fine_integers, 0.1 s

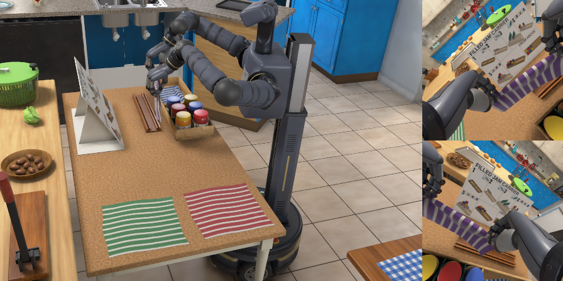R 508 -11 260, 0 8 -100, 99 15 1, 0, tips 15 43 123, 21 55 125, 4 53 124, -12 50 122, -27 52 109. L 492 172 257, 1 -8 -100, -100 -1 -1, 0, tips 16 -46 121, 21 -58 125, 4 -55 124, -13 -52 122, -28 -54 109. Base. Camera 417 1813 1035, -8 -85 -52, -100 6 5
50769,-1069,25986,-20121,-23400,-891,0,1526,4265,12294,2088,5520,12527,372,5289,12416,-1229,4977,12164,-2716,5209,10913,49249,17200,25689,21955,-21703,947,0,1613,-4607,12109,2150,-5806,12529,381,-5516,12419,-1254,-5237,12162,-2788,-5436,10907,0,0,0

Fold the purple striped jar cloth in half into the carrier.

50756,-1061,25990,-20125,-23405,-895,0,1728,5495,11803,1997,4652,12182,392,5079,12323,-1230,4971,12165,-2704,5207,10914,49199,17210,25711,21959,-21711,954,0,1697,-5319,11807,2070,-4932,12224,399,-5293,12318,-1255,-5232,12163,-2775,-5500,10908,-1,0,-1201
